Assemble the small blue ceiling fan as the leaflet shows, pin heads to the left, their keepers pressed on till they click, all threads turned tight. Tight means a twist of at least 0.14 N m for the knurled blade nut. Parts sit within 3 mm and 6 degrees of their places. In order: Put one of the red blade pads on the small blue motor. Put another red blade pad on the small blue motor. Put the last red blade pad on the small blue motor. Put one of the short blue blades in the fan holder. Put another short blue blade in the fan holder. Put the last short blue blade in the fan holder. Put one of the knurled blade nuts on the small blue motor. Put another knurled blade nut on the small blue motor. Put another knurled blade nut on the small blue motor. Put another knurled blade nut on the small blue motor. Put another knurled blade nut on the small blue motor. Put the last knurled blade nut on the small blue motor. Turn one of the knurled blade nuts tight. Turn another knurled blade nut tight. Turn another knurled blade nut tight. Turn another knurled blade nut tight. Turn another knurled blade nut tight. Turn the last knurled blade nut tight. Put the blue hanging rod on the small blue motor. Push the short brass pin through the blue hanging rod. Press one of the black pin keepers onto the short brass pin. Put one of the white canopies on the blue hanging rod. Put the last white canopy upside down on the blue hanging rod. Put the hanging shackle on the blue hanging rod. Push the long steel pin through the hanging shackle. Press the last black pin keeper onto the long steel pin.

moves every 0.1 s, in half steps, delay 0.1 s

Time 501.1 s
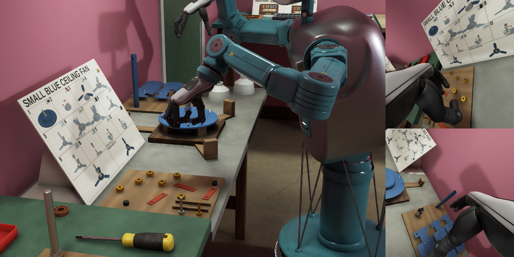C520 R500582717500600500402500479096t515488623i521606624m504606625e542588766 L493620559500600500585500553019t517477607i517431608m506457575e568583523

L497574427500456500500t501497500
L498570431498460499500t500495498i500504499m500500499
L499562442498466501500t500499499i500499500m500500501
L500550463499478502500t500499500i500501500m500500501
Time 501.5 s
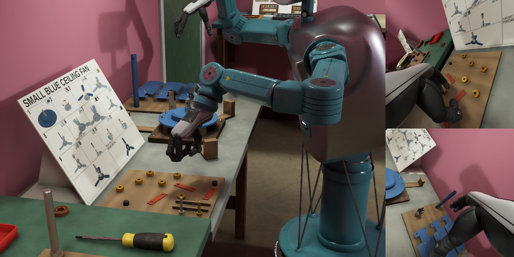C520 R500582717500600500402500479096t515488623i521606624m504606625e542588766 L492635544501600500565500576014t517475606i518435607m506457573e570586522

L499536481500488500500i499497501
L500518494
Li500499500
L500500500
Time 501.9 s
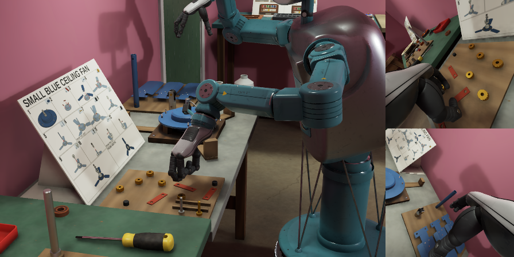C520 R500582717500600500402500479096t515488623i521606624m504606625e542588766 L492642540500600500558500581015t517474606i517432608m506457574e570587522

hold
L500504500
L499516502e496494501
L498530501e496500501
L498534499
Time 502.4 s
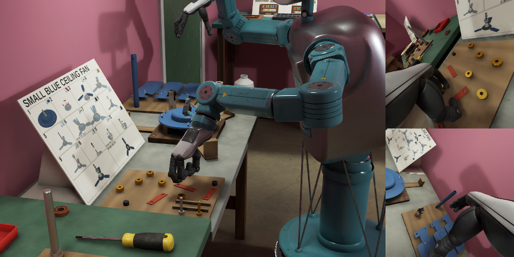C520 R500582717500600500402500479096t515488623i521606624m504606625e542588766 L492644540500600500558500581015t517474606i517432607m506457574e569587522

L500532500500502500500
L500516500
hold
hold
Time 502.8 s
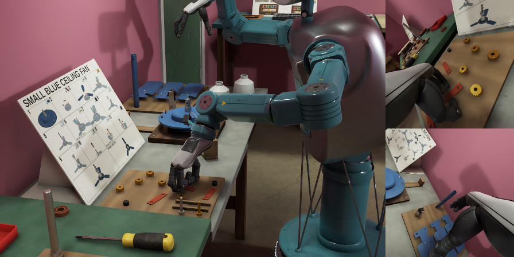C520 R500582717500600500402500479096t515488623i521606624m504606625e542588766 L492649540500600500559500581015t517474606i517432607m506457574e569588522

Lt500495500i500504500
hold
Lt501496500i501505500
Li501505500
